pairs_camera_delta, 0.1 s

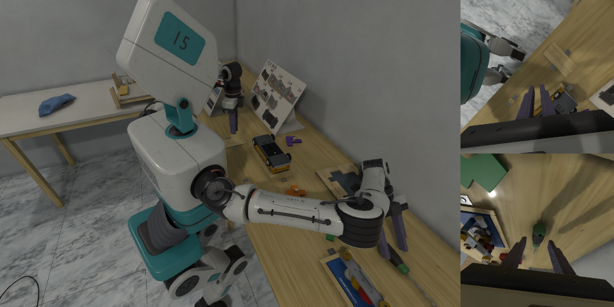R 505 298 706, 25 97 3, 94 -25 22, 57. L 17 -105 1011, 4 76 64, 32 -62 72, 15. Base. Camera 1506, -5 -76 -65

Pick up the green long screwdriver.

R: position x=+1 y=+14 z=+13 rotation rx=+0.1 ry=+0.0 rz=-0.1 | L: position x=+0 y=+0 z=+0 | base forward=+0 left=+0 turn_left=+0.0
